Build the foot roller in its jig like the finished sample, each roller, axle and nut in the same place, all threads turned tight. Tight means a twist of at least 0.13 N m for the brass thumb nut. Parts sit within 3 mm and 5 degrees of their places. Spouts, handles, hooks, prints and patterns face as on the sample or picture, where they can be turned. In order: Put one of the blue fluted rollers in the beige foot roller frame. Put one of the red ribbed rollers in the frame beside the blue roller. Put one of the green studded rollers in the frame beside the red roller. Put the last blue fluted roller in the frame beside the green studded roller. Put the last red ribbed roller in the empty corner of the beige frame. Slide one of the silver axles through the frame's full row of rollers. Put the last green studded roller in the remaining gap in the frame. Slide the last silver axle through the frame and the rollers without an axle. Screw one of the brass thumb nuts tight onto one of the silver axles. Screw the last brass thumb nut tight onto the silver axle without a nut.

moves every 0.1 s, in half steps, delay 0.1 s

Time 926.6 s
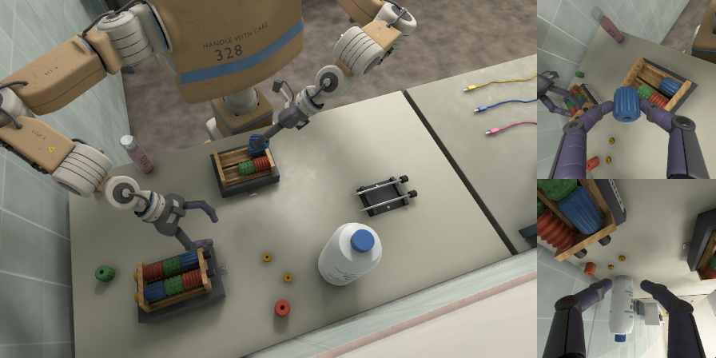C564 R460679305564576492512500599040t500471646i500528646e370614341 L490665360433573487538550578034t500526646i500475647e568624412

L436522517533462523500e485558502
L443534509533462523500e482566505
L451544501533462523500
L464552495531464522500
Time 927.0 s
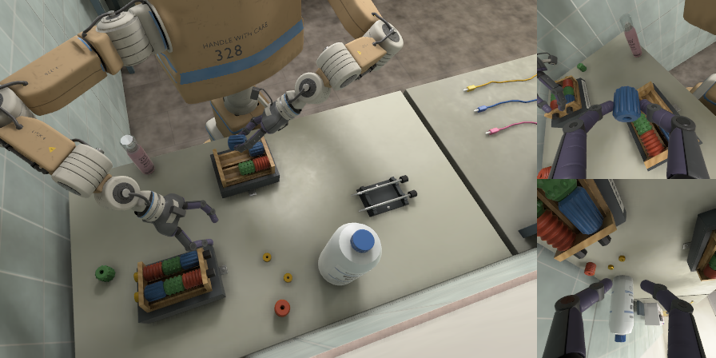C564 R460680304564576492512500599040t500471646i500528646e370614341 L476671362425564483506532595034t500526646i500475647e565635412

L476558490531464522500e477578520
L485556487527466519500
L492546485522472515500
L497534489517480512500
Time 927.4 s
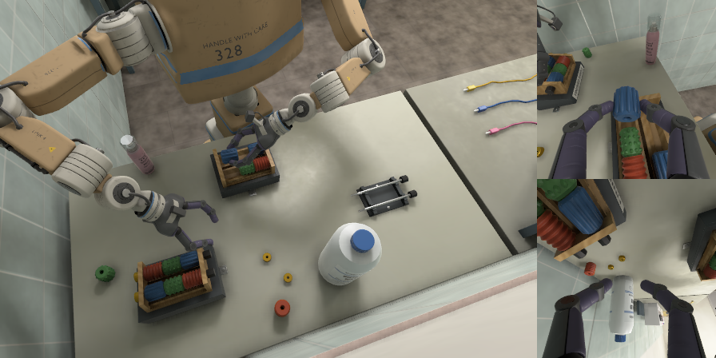C564 R461679305564577492512500599040t500471646i500528646e370614341 L471683359421557477477508597034t500526646i500475647e560651416

L500522494510486507500
hold
L501502503502498501500
hold
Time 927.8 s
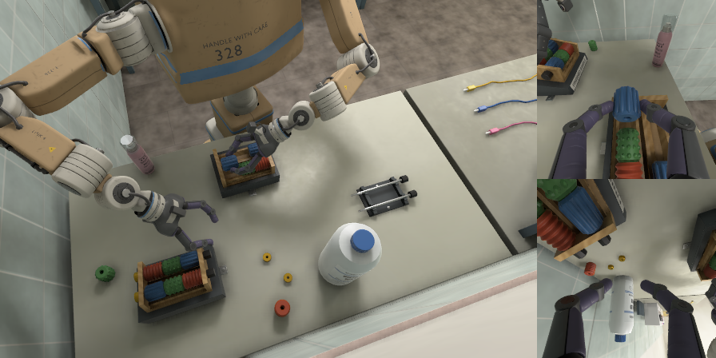C564 R460680305564576492512500599040t500471646i500528646e370614341 L470688357420554474469500595034t500526646i500475647e559656418

hold
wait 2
L501500503
L501504503
L499506504
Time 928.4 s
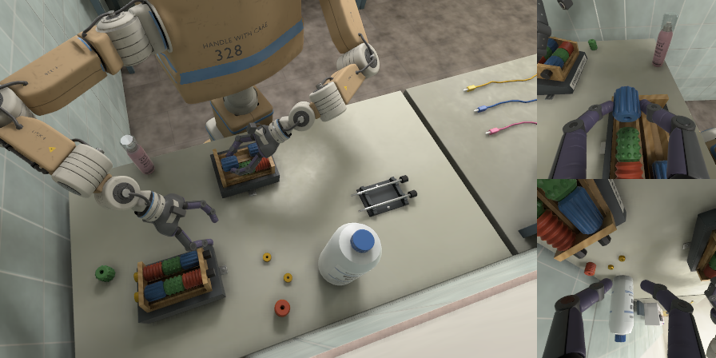C564 R460680305564576492512500599040t500471646i500528646e370614341 L471688357420555474469500595034t500526646i500475647e558656418

L499506504498498499500
L499508502
L501508503
L501508504
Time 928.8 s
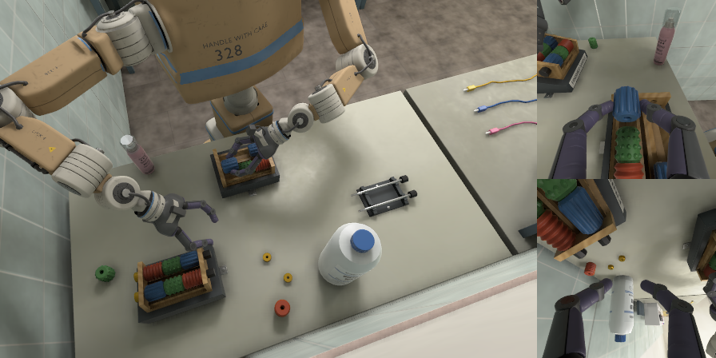C564 R460680305564576492512500599040t500471646i500528646e370614341 L470691357421555473468500595034t500526646i500475647e558658419

L501508504
L501508503
L501506503
L501504504
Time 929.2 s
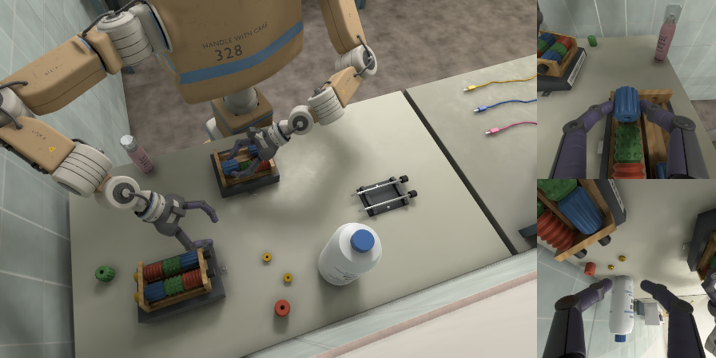C564 R460680305564576492512500599040t500471646i500528646e370614341 L470693357421555473468500595034t500526646i500475647e558659420

hold
hold
hold
L499500502
L499504502
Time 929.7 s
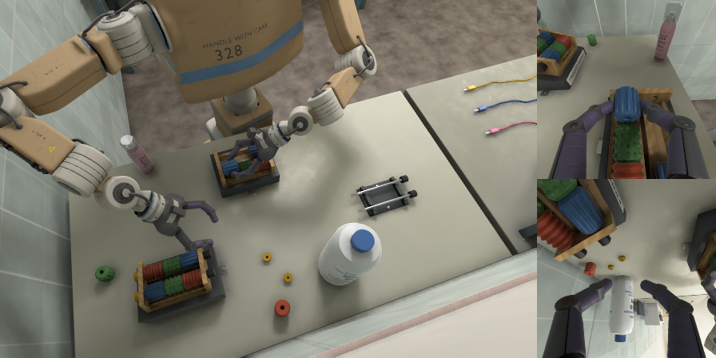C564 R460680305564576492512500599040t500471646i500528646e370614341 L470694357421555473468500595034t500526646i500475647e558659420

L501510503
L501516503
L501518504
L501518504
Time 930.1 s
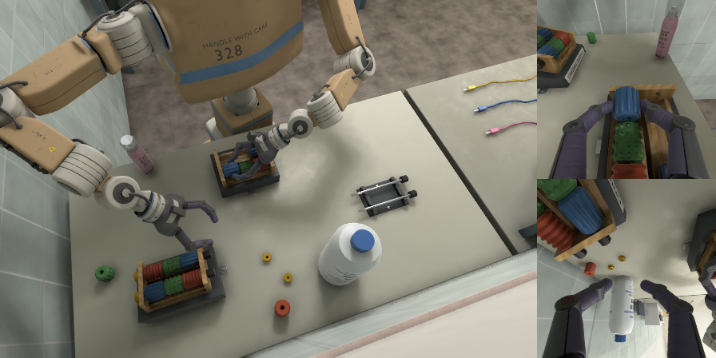C564 R460680304564576492512500599040t500471646i500528646e370614341 L470698357421555473468500595034t500526646i500475647e557661421

L501514503
L499508502
L499504504500500500500
Lt500491497i500513496
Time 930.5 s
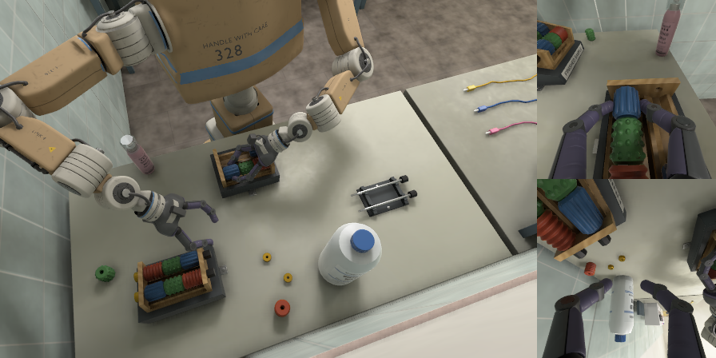C564 R460680304564576492512500599040t500471646i500528646e370614341 L470701357421555473468500595034t500526646i500475647e556662421

Lt500497499i500505499
L501498503t500501500i500499500
Lt500503500i500497500
hold
hold
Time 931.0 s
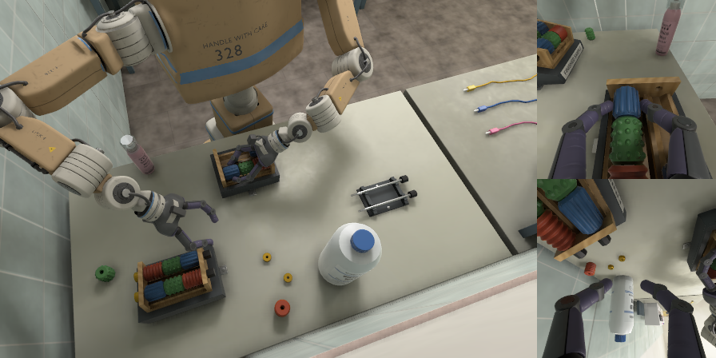C564 R460680305564576492512500599040t500471646i500528646e370614341 L470701357421555473468500595038t500527646i500473647e556662421

Li500499500
hold
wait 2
R510496495500506500500t500492500i500508500 L501490504
R523498486498512499500 L501480504
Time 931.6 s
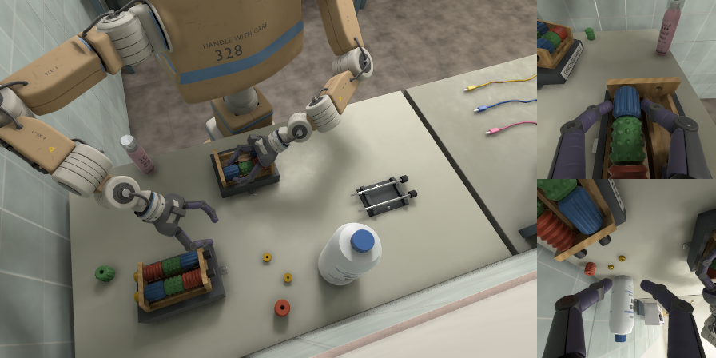C564 R461679304564576491514500599043t500470646i500529646e371614340 L470700357421555473468500595040t500529646i500472647e556662421

R540500473499520497500 L505466504
R555502459499530497500 L510454507
R567508448497538497500 L524450516
R576516440495544494500 L540448525
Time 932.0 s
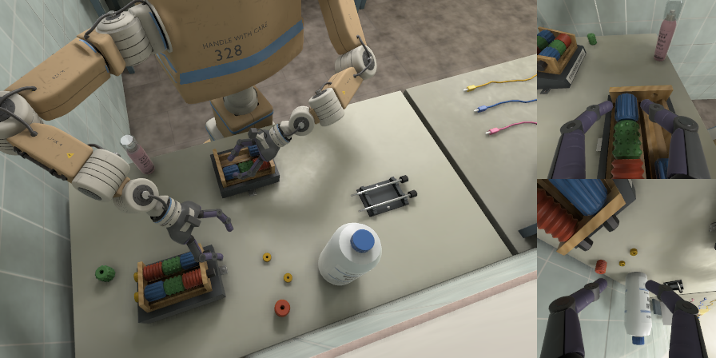C564 R471681296562576480530500595055t500463646i500536646e377614336 L472693358421555473468500595040t500529646i500472647e558660421

R578526439497546495500 L559456538
R578536441497546497500e606514464 L577464547e568486536
R572548445495546496500 L587472551
R564556451495546496500 L592476554
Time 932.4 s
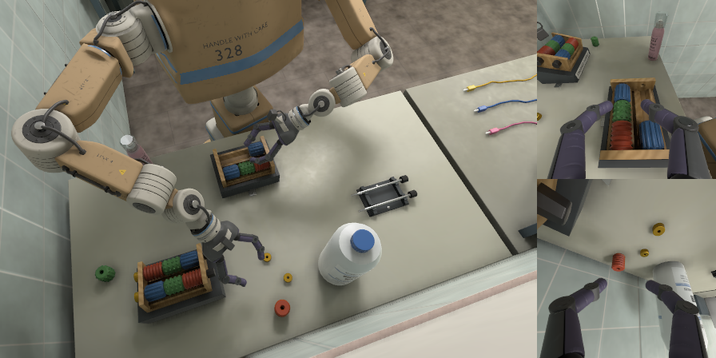C564 R489690280553573457563500577056t500463646i500536646e402617327 L489684367421555472467501595041t500529646i500472647e574657429

R551558459495542496500 L591482556
R539554468497534497500 L592486554
R527540481497524497500 L592488554
R516524490496516499500 L591490556
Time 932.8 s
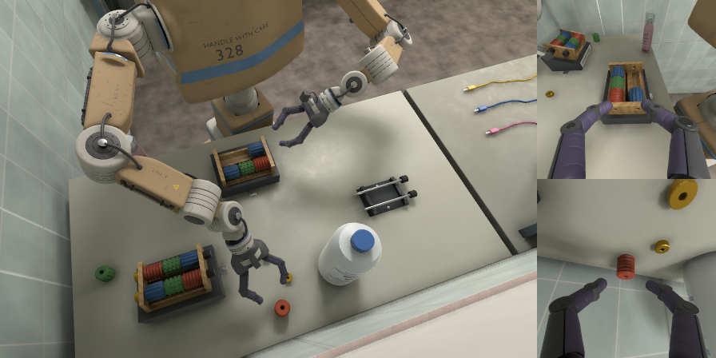C564 R498701273542572444580500560056t500463646i500536646e417625326 L507681377421555472467501595041t500529646i500472647e585656441

R506512495498508499500 L593492557
R500502500500504500500 L594494555
L594496555
L593496552
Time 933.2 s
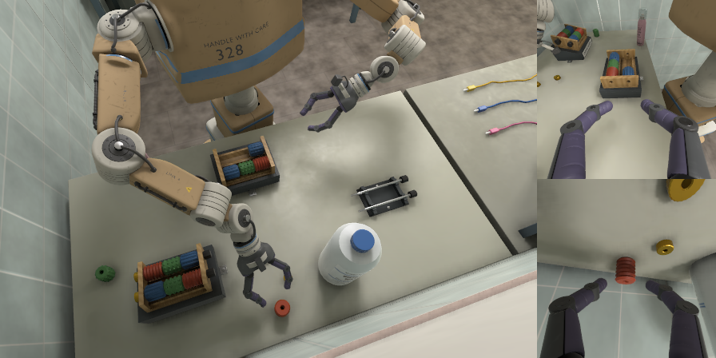C564 R499703271539571441583500555056t500463646i500536646e423628327 L528680389421555473468501595041t500529646i500472647e595651458

L584496547e528454557
L569496541e523454547
R497498501 L547498530
L527498519
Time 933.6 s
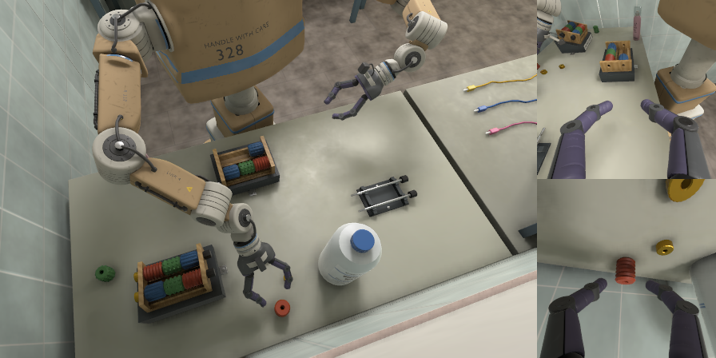C564 R499704271539571441583500555056t500463646i500536646e423628327 L545679399421554473468500595041t500529646i500472647e601643472

L512498508
hold
L497498501
hold
hold
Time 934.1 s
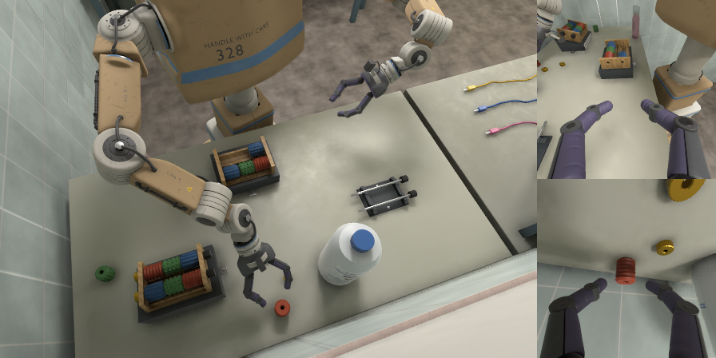C564 R499704271539571441583500555056t500463646i500536646e423628327 L548680400421554473468500595041t500529646i500472647e601641475

hold
R496496501 L496498501
R494498500 L494498500
R496498501
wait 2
R500502500t500502500i500497500
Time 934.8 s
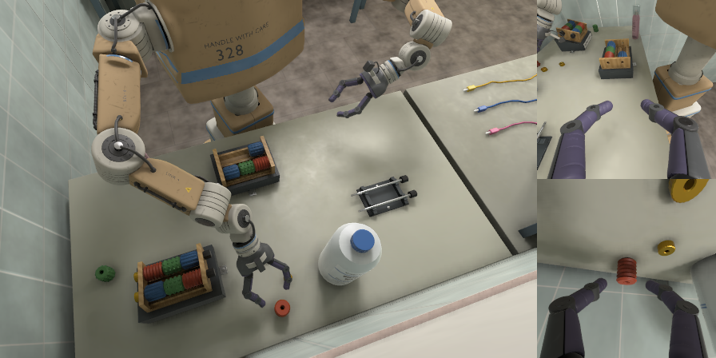C564 R499704271539571441583500555056t500463646i500536646e422628327 L547680400421555473468500595041t500529646i500472647e601641474

R501508496t500506499i500491499
R505516491t500502500i500497500
R506520487498498499500t500507499i500491499
R509524486t500499501i500503501
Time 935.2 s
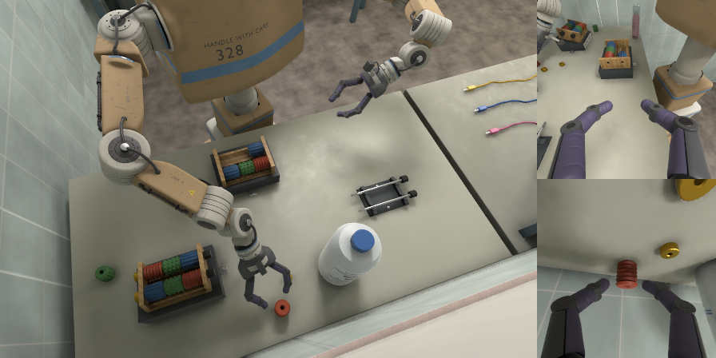C564 R500707269539571441583500556047t500467646i500531646e424630327 L547680400421555473468500595041t500529646i500472647e601641474

R509524484
R509518486
R505514491
R503506497
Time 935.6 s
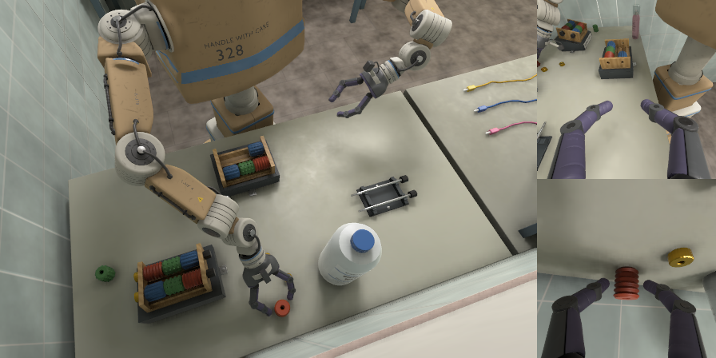C564 R502712266540571441583500556050t500467646i500533647e429635329 L547680400421555473468500595041t500529646i500472647e601641474

R501502498
hold
hold
Rt500506500i500495500
hold
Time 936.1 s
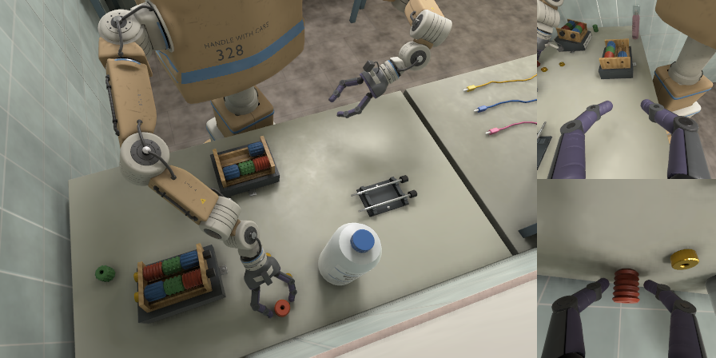C564 R503713265540570441583500556050t500467646i500533647e431636329 L547680400421555473468500595041t500529646i500472647e601641474

Rt500506500i500494500
Rt500506500i500494500
Rt500506500i500494500
Rt500506500i500494500
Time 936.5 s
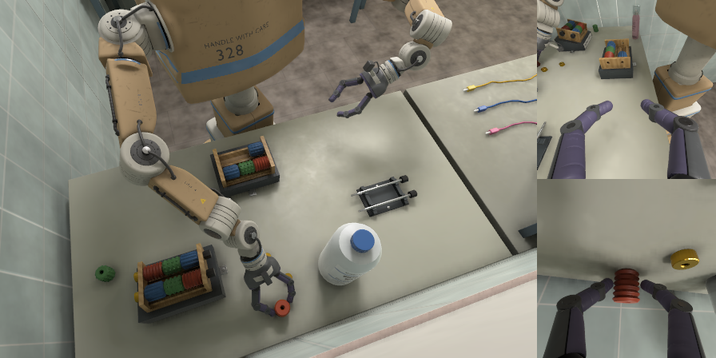C564 R503713265540570441583500556038t500473646i500528647e431636329 L547680400421555473468500595041t500529646i500472647e601641474

Rt500503498i500494498
Rt500507497i500488496
Rt500511496i500482494
hold
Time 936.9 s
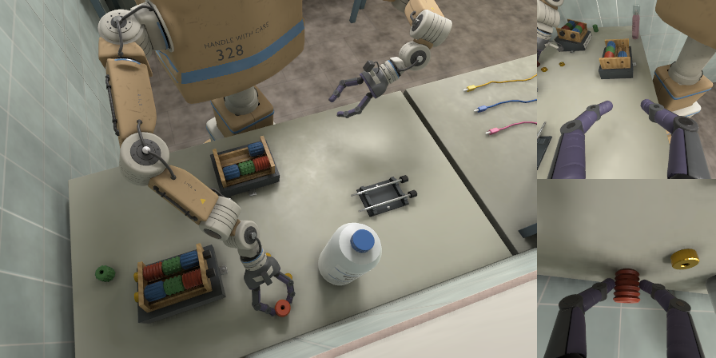C564 R503713265540570441583500556034t500475646i500525647e431636329 L547680400421554473468500595041t500529646i500472647e601641474

Rt500512497
hold
Ri500483495
Rt500509497i500486496
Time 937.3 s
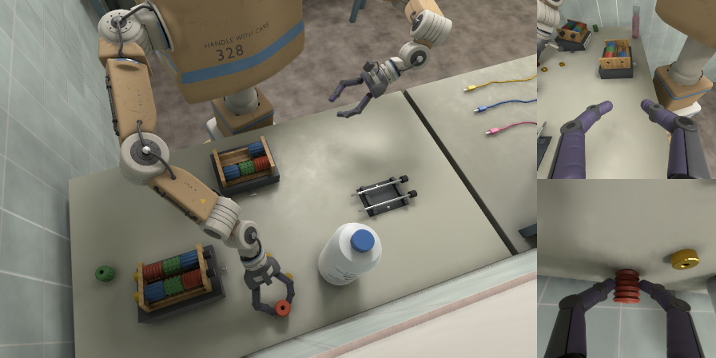C564 R503713265540570441583500556024t500480645i500520645e431636329 L547680400421554473468500595041t500529646i500472647e601641474

Rt500506498i500492498
Rt500498503i500505505
Rt500497504i500505505
Rt500498503i500504504
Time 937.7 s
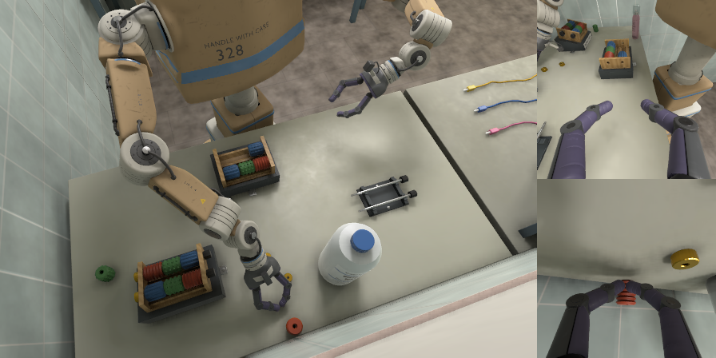C564 R503713265540570441583500556001t500489643i500507642e431636329 L547680400421555473468500595041t500529646i500472647e601641474

Rt500503501i500498501
Rt500505500i500496500
Rt500504500i500496500
Rt500505500i500496500
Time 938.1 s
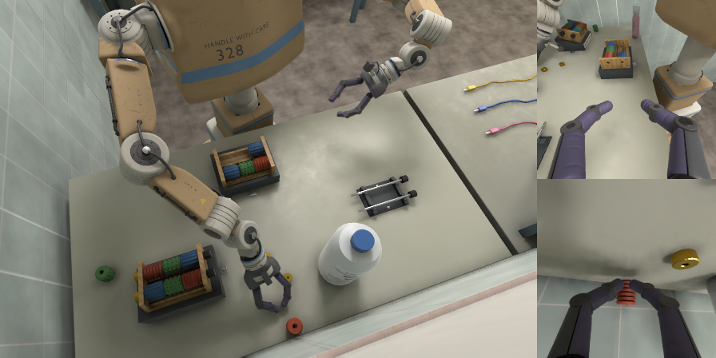C564 R503713265540570441583500556005t500489646i500510646e431636329 L547680400421555473468500595041t500529646i500472647e601641474

Rt500505500i500496500
Rt500501500i500499500e499514504
Rt500505498i500492497e494528506
Rt500509496i500486494e491534508
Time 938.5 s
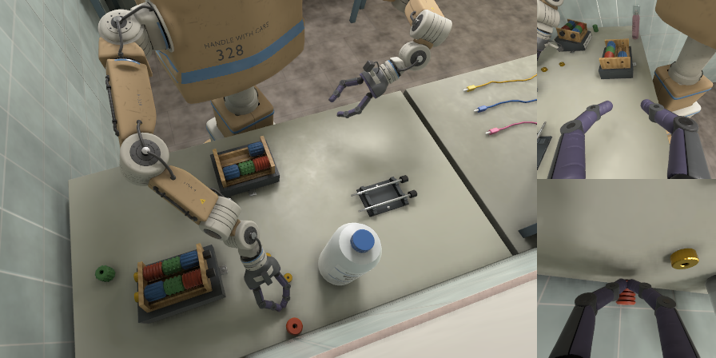C564 R503713265540570441583500556000t500493646i500507647e429639330 L547680400421554473468500595041t500529646i500472647e601641474

Rt500511495i500484492e491536510
Rt500503499i500495498e494538511
Rt500502499i500496498e496538513
Rt500501499e497538516
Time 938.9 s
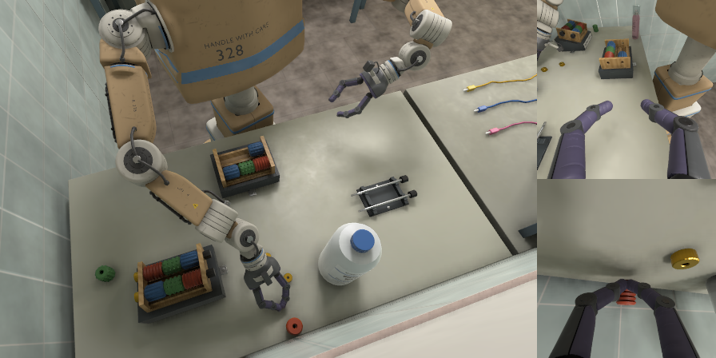C564 R503713265540571441583500556000t500494646i500506646e427646332 L547680400421554473468500595041t500529646i500472647e601641474

Ri500496498e501536517
Re503536518
R499496502e504536520
Re508536521
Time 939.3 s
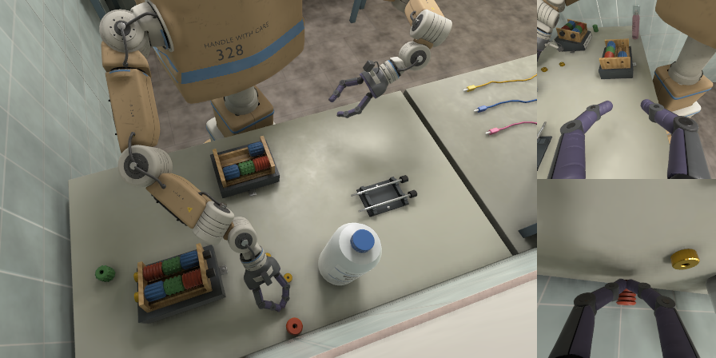C564 R503713265540571441583500556000t500493646i500506646e426654336 L547680400421555473468500595041t500529646i500472647e601641474

Re510534522
Rt500500499i500500499e511526518
R500498500t500488501i500511501
R501498496498500499500t500477501i500524501
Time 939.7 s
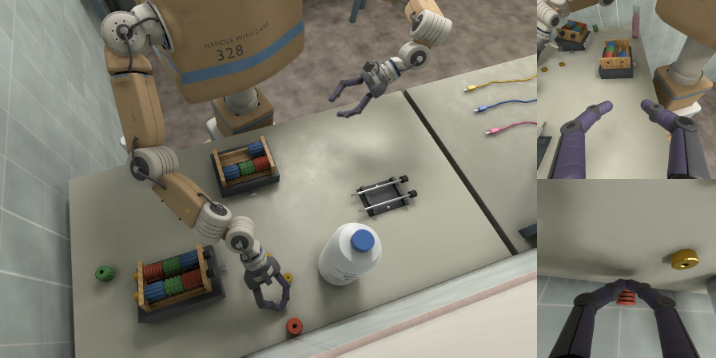C564 R503713265540571442583500556000t500492646i500506646e426660339 L547680400421555473468500595041t500529646i500472647e601641474

R504496493497500497500t500474500i500527501
R506498489t500483499i500520500
R508500488497500497500
R508500488494500498500t500498500
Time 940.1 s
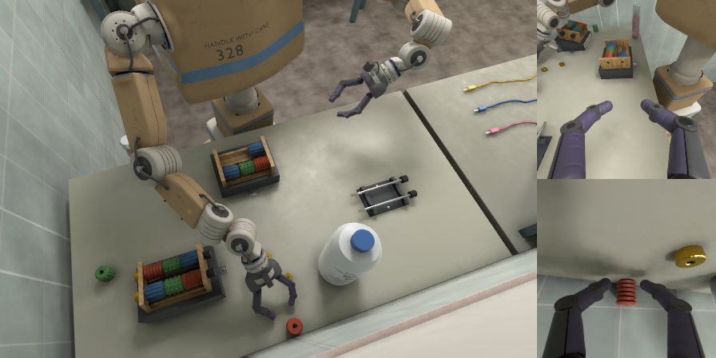C564 R504713263541569441583500556046t500467646i500530647e429659339 L547680400421555473468500595041t500529646i500472647e601641474

R508498488i500501500
R509498486497502497500
R508500488497502497500t500501500
R508500488497500497500
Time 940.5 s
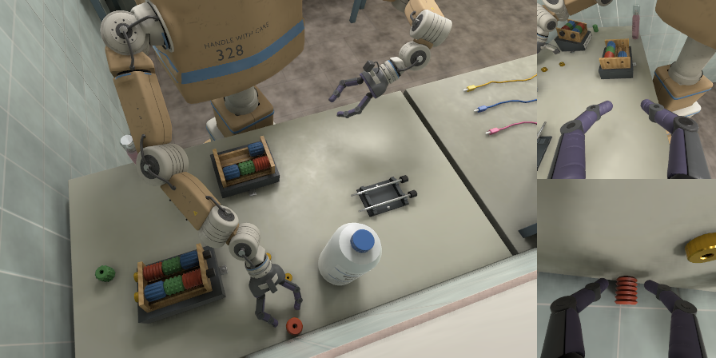C564 R507714259541567438583500556052t500465646i500534647e435657339 L547680400421555473468500595041t500529646i500472647e601641474

R508498488497500497500
R508498488497500497500
R507498490496500499500
R503486484496502499500
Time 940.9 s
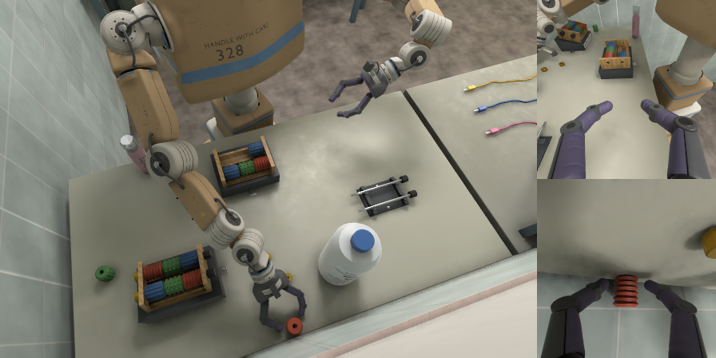C564 R510715256543565437583500556051t500466646i500534647e442653340 L547680400421555473468500595041t500529646i500472647e601641474

R500484485e553470512
R504494501498500499500e546480514
R502510515e527496515
R493502508502500501500e513504511
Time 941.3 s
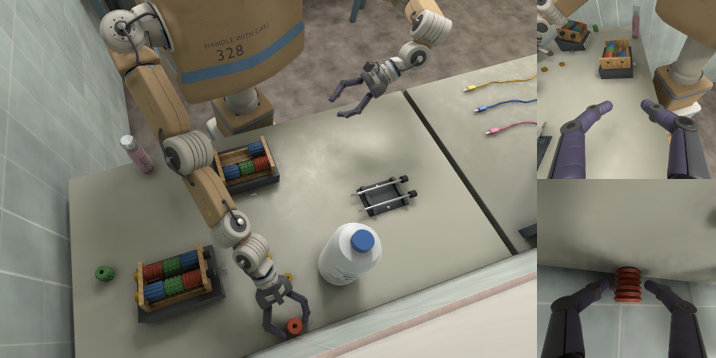C564 R511714253543563436583500556051t500466646i500534647e449649342 L547680400421555473468500595041t500529646i500472647e601641474

R489506509e505506506
Re499502502
hold
Rt500505500i500495500
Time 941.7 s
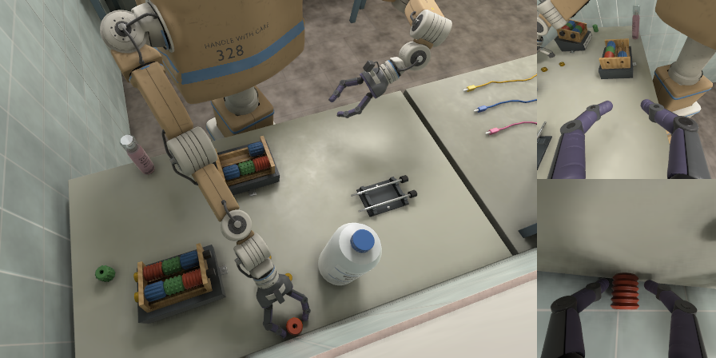C564 R511715254543564437583500556051t500466646i500534647e451650343 L547680400421554473468500595041t500529646i500472647e601641474

hold
Rt500505500i500495500
Rt500505500i500494500
R494494506t500505500i500494500
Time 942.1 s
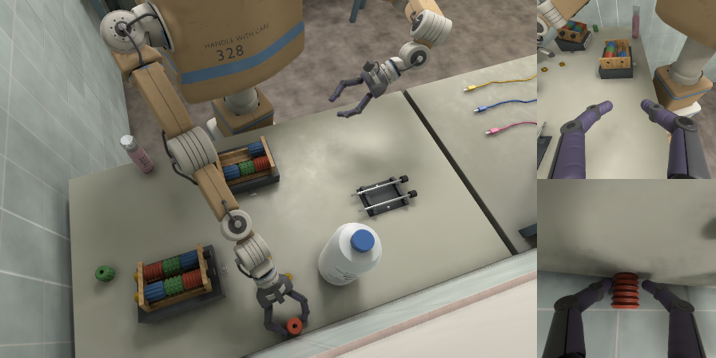C564 R511715254543564436583500556043t500471646i500530647e451650343 L547680400421554473468500595041t500529646i500472647e601641475

Rt500505500i500494500e500498500
Rt500502500i500496499
Rt500506498i500490497
Rt500510497i500484495
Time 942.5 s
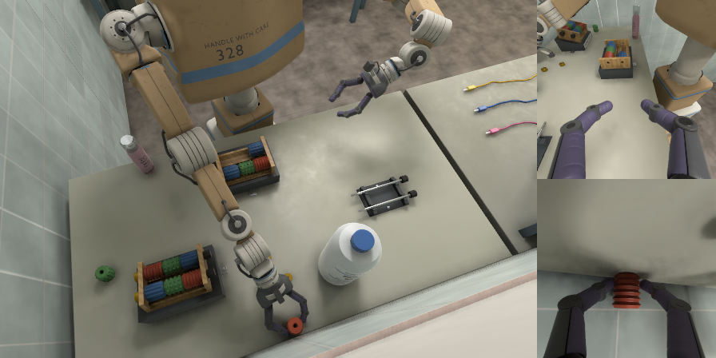C564 R511715254543564436583500556036t500474646i500527647e451650343 L547680400421554473468500595041t500529646i500472647e601641474

Rt500511496i500483494
Rt500512497i500483495
hold
hold
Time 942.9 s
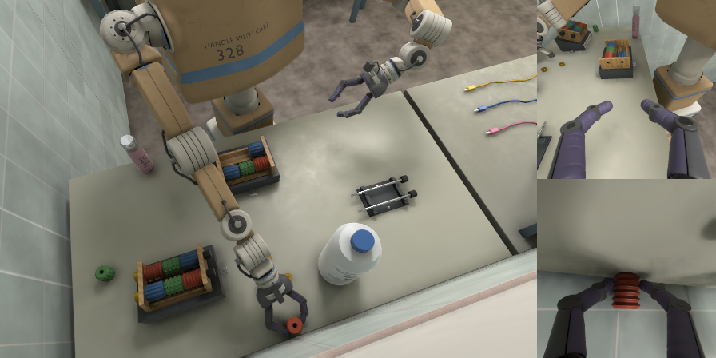C564 R511715254543564436583500556034t500474646i500525646e451650343 L547680400421554473468500595041t500529646i500472647e601641474

Rt500512496
hold
hold
hold
R494488506
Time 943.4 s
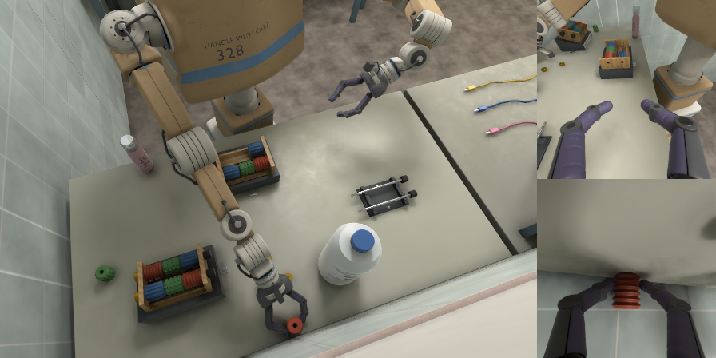C564 R511715254543564436583500556034t500475646i500526646e451650343 L547680400421554473468500595041t500529646i500472647e601641475

R493478510500498500500
R493462517499490497500
R491446520495482494500
R493428523493470489500
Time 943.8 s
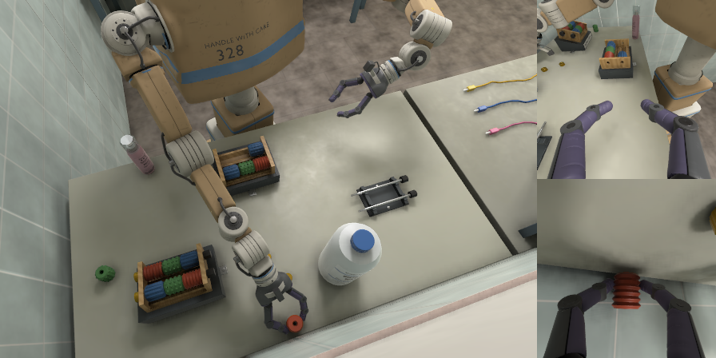C564 R511711255545564438581500558034t500475646i500526646e446660347 L547680400421554473468500595041t500529646i500472647e601641475

R494418525493458487500
R494416532492452487500
R496418539490448484500
R499426550492446485500
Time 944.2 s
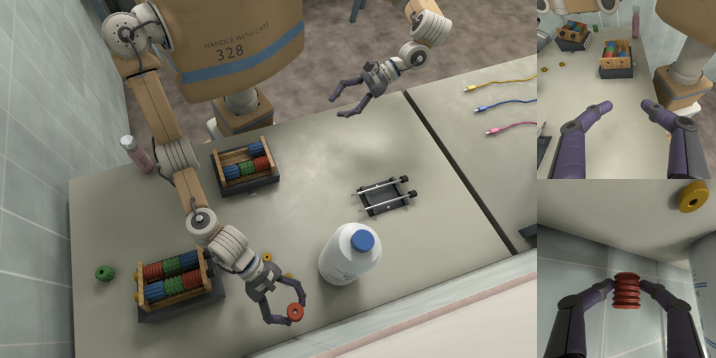C564 R511693262568556452558498581034t500475646i500526646e436665346 L547680400421554473468500595041t500529646i500472647e601641474

R502432559493444483500
R502450561493450483500
R502462559494458486500
R502476547497468491500
